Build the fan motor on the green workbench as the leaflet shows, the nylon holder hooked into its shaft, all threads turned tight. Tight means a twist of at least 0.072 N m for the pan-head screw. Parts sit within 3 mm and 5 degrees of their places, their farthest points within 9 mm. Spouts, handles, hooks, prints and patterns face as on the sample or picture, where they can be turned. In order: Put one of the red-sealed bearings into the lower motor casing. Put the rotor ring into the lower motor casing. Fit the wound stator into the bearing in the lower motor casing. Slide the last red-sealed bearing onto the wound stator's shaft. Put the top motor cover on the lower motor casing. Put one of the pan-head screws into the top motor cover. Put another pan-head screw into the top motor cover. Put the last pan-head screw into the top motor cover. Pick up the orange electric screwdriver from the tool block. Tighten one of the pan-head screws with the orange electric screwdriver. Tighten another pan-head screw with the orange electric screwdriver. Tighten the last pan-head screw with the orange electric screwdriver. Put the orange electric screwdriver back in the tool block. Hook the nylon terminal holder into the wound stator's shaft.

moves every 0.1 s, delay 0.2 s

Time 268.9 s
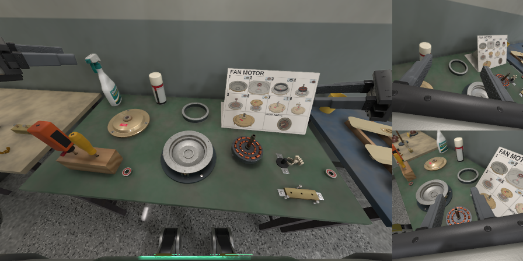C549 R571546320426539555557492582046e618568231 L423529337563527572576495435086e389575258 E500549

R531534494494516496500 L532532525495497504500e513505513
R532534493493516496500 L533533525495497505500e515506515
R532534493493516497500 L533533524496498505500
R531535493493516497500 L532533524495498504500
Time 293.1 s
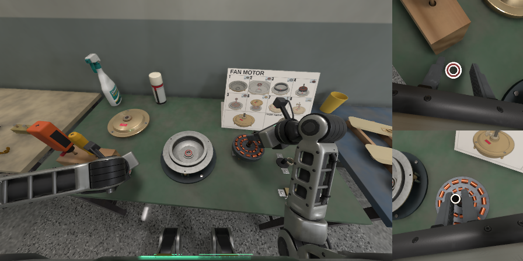C549 R550595328471580553588501548014e560603249 L431613307463581546578499563046e382563262 E500549

R449477497501488501500
R446480497501487501500e483495519
R445483496501487501500e487493517
R445487496501487500500e484493515
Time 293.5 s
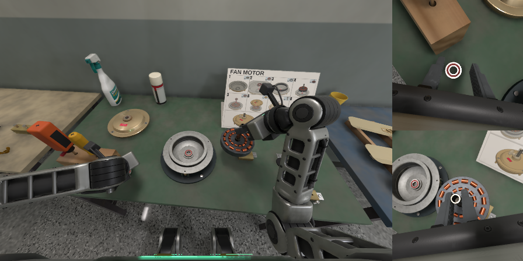C549 R536586328465579550582500558014e554600259 L431613307463581546578499563046e382563262 E500549

R444490496501487500500e479493513
R445496497500487501500e479495508
R448502497500487501500e481497504
R458510497501489501500e492500499
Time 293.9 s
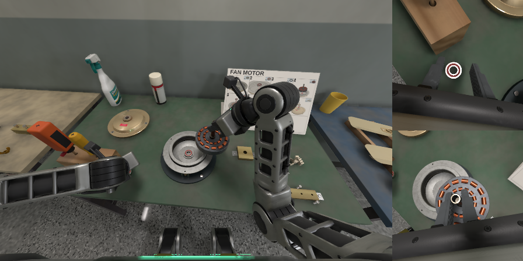C549 R509581326455579541567500574014e547597266 L431614307463581546578499563046e382563262 E500549

R471515497500492501500e501503495
R486513498500496500500e503503495
R496506499e502502497
hold
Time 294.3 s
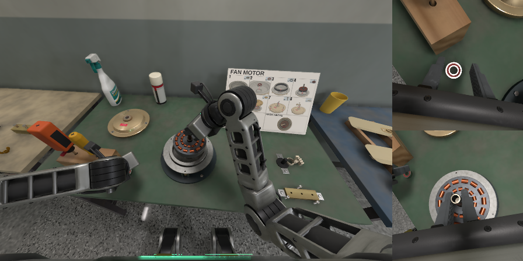C549 R490586325448579533554500584014e543597265 L431614307463581546578499563046e383563262 E500549

hold
R501496499
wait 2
R501497499
R502499498500499501500
R502502498
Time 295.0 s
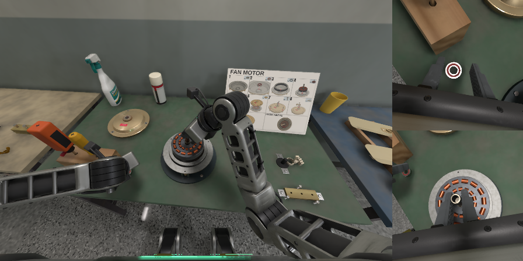C549 R489589325448579533554500584014e544597264 L431614307463581546578499563046e382563262 E500549

R502505498
R502509499
R501511499
R501511499
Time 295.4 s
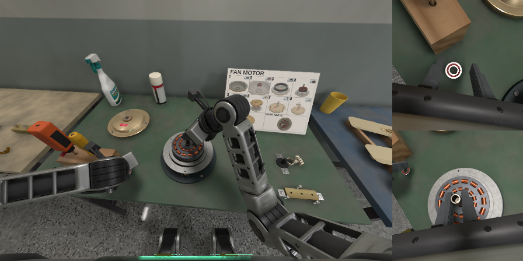C549 R489591325447579532553501585014e545598263 L431614307463581546578499563046e382563262 E500549

R501510498500499500500
R501512498499499499500
R501517499498500498500
R502518499497500497500
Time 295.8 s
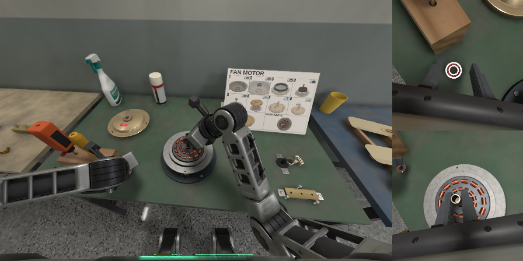C549 R490596325447578533553500585014e546599259 L431614308463581546578499563046e382563262 E500549

R502519499
R502518499
hold
R502517499497501497500
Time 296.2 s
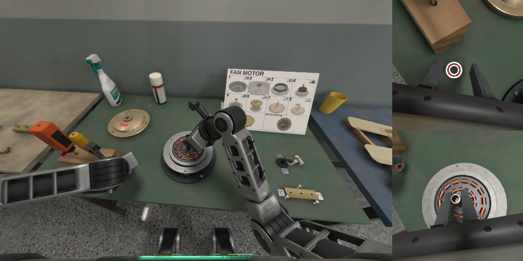C549 R489598325447578533552500585014e546600259 L431614308463581546578499563046e382563262 E500549

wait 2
R502513499
R502509499498500498500
R501505499498500499500
R500504500499500499521
hold
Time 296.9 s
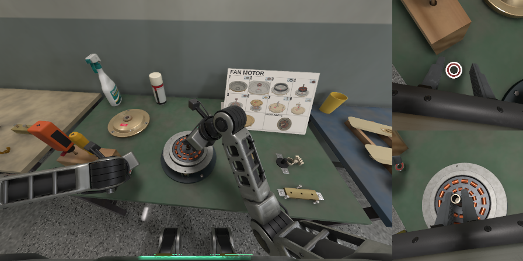C549 R490597325447578533552500585014e546600259 L431614308463581546578499563046e382563262 E500549

R500503500
R501502499499500500500e503500501
R501501500e504500501
hold
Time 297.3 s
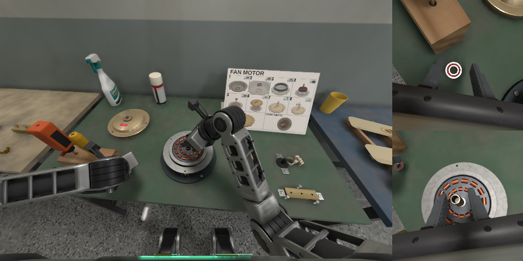C549 R489598325447579532552500585035e546600259 L431614308463581546578499563046e382563262 E500549

hold
hold
R503496497 L500505500e500497504
R507490495 L499510499499500500500e500493508
R514484494 L499516499e501490512
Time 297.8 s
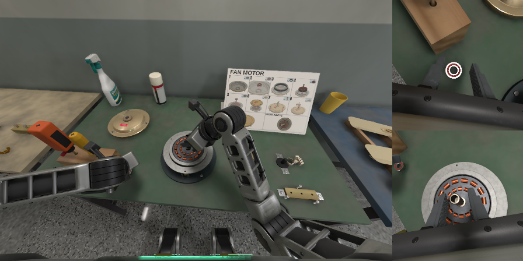C549 R490598325447579532552501585035e547600259 L431614308463581546578499563046e382563262 E500549

R522481492499500498500 L499519499e503489514
R532486492497500496500 L500515500e503491512
R542494493496501494483 L500509500500500500460e502495508
R548501492495501492500e527499505 L500504500500500501460
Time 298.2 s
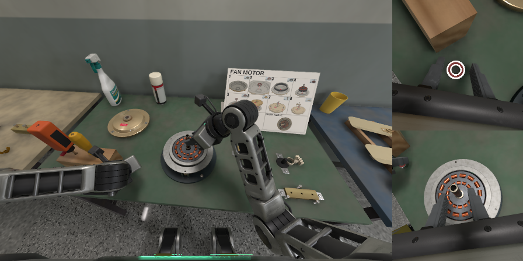C549 R496592322448579531552500585035e548599261 L431620307463581546578500563046e383559267 E500549

R551505491495500491500e548495506 L500501500500501500460
R551509488494500491500e562491503
R551510485494500491500e561489496
R549511483494500491500e553488488
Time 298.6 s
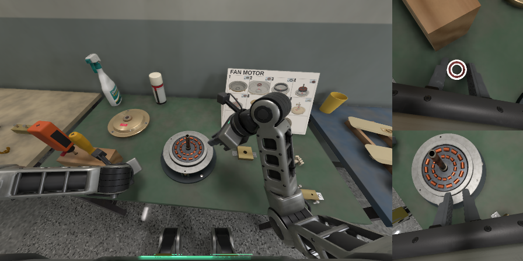C549 R513591319456585527553500585018e562598263 L431622307463581546578500563033e383557269 E500549

R548513481494500491500e547488481
R547515478494501491500e547485476
R545515476494501491500e553476473
R544516475495500491500e550472469
